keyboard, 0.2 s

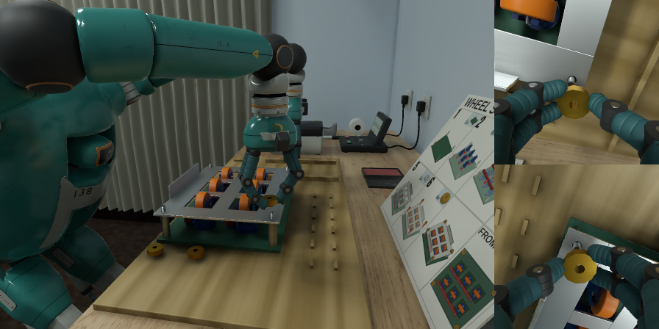R 34 220 525, -1 100 0, -97 0 -23, 18, tips 0 -17 144, 12 17 146, -12 18 146. L 102 218 797, -1 100 0, 0 0 100, 18, tips 0 18 144, 12 -16 146, -12 -19 146. Base. Camera 1083, -1 29 96, 100 4 0

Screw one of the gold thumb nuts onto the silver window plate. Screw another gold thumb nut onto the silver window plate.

R> x15 L> d1 r1 s5 q1 x15 thumb 0 1 1 index 0 -1 0
